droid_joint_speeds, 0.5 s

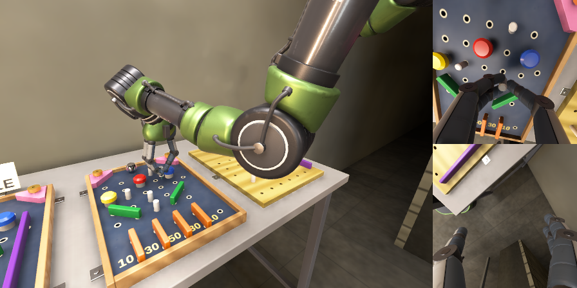R joints -14 74 2 10 -115 15, 685 -51 185, 0 0 -100, 100 0 0, 126, tips 0 -75 146, 12 74 147, -12 74 147. L joints 53 11 94 39 -110 88, 390 540 64, -3 4 -100, 63 -77 -5, 1, tips 0 10 146, 12 -8 147, -12 -9 147. Torso joints 723. Base. Camera -129 412 336, 93 -5 -36, -5 -100 0

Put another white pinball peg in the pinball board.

[0.00, 0.00, 0.01, 0.00, 0.00, 0.00, 0.00, 0.000, 0.000, 0.000, 0.000, 0.000, 0.000, 0.000, 0.000, 0.000, 0.01, 0.00, -0.09, -0.01, 0.06, -0.06, 1.00, 0.000, 0.000, 0.000, 0.000, 0.000, 0.000, 0.000, 0.000, 0.000, 0.000, 0.000, 0.000, 0.000]
